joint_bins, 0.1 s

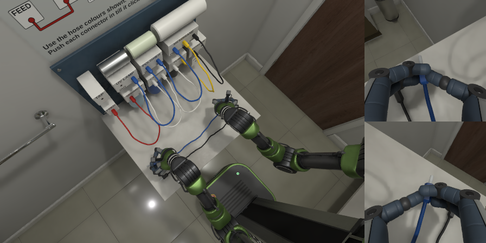R joints -24 7 121 -24 -85 139, 553 -171 96, 32 -64 -70, -79 -59 18, 0, tips 0 -10 130, 12 0 128, -12 14 131. L joints -1 0 128 -4 -76 129, 548 295 82, 34 55 -76, 81 -58 -5, 0, tips 0 9 128, 12 -1 128, -12 -15 131. Torso joints 557. Base. Camera 417 254 991, 20 -20 -96, -65 -76 2

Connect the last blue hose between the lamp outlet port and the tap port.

123 132 133 131 122 122 0 128 128 128 128 128 128 128 128 128 140 128 133 151 126 116 0 128 128 128 128 128 128 128 128 128 128 128 128 128
